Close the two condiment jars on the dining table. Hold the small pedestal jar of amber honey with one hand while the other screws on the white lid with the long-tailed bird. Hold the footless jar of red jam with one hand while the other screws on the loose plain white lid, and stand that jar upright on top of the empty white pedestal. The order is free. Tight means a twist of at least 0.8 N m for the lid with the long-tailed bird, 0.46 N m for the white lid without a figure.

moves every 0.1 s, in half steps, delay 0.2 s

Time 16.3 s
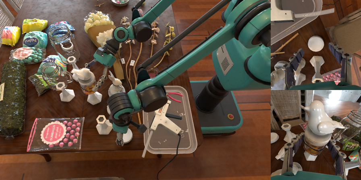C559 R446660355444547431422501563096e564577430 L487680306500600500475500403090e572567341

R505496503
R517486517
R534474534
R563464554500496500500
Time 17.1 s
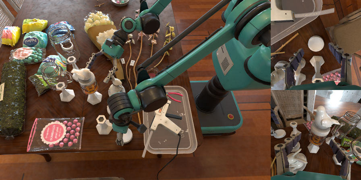C559 R460654367449547428419500558101e570562437 L487680306500600500475500403090e572567341

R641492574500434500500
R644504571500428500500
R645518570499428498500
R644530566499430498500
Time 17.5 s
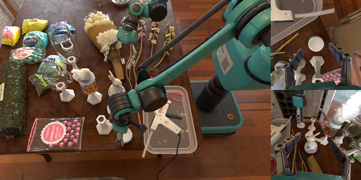C559 R484652380476547415404499527101e572555447 L487680306500600500475500403090e572567341

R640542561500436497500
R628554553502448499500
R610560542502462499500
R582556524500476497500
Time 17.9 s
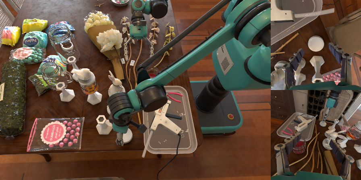C559 R508659390509547412401499490101e570558452 L487680306500600500475500403090e572567341

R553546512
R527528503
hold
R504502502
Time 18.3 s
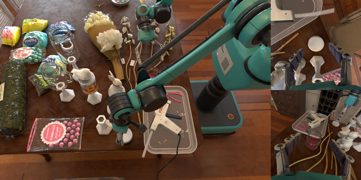C559 R519668393518547413402500480101e567563453 L487680306500600500475500403090e572567341

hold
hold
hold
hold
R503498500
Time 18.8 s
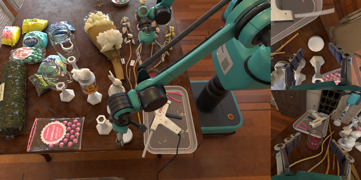C559 R520669393518547414402501479101e566563453 L487680306500600500475500403090e572567341

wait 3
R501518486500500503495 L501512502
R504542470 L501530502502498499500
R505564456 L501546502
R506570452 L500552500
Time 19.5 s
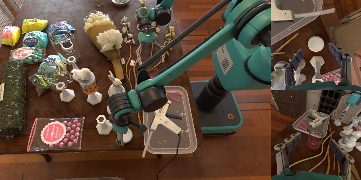C559 R520672391518547414402500479096e565566451 L487682306500600500476500403090e572569340

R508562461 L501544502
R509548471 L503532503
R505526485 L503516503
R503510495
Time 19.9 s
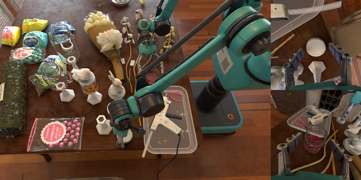C559 R521684383518547414402500479096e561576446 L487691306501600501476501403090e569574339

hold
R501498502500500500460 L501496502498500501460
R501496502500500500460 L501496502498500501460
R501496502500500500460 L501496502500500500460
